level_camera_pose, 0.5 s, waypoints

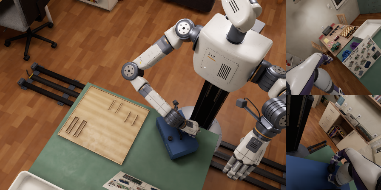R 292 1373 591, 5 100 -1, 100 -5 -2, 29, tips 14 25 124, 24 68 125, 6 69 126, -10 41 63, -22 40 57. L 336 884 284, 0 100 0, 62 0 79, 96, tips 15 12 123, 21 -106 124, 4 -106 125, -13 -107 122, -28 -104 102. Base. Camera 1487, 2 86 51, 100 -3 0
R573843398505600499600495498029t500500500i500500500m500500500r500500500l500500500 L584721321500600500562500579096t500500500i500500500m500500500r500500500l500500500 B500500500

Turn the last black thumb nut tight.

R573843398505600500600495500023t501505500i500497500m500494499r500500504l501499503
